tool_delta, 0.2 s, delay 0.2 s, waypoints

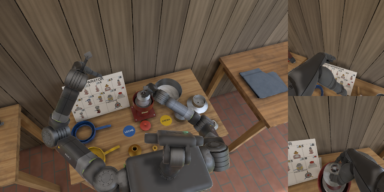R 14 1032 689, -56 82 13, 21 -1 98, 23, tips 15 19 124, 15 70 125, 6 45 63, -10 42 56, -22 42 51. L -249 705 601, 38 77 51, 80 0 -60, 96, tips 15 12 123, 21 -106 124, 4 -106 125, -13 -107 122, -28 -104 102. Base. Camera 2040, 1 84 54, 100 -1 0

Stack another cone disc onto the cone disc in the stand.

R470499543502502501485t501515497i502484496m500500500r500500500l501500500 L500500500500502501500 B500501500
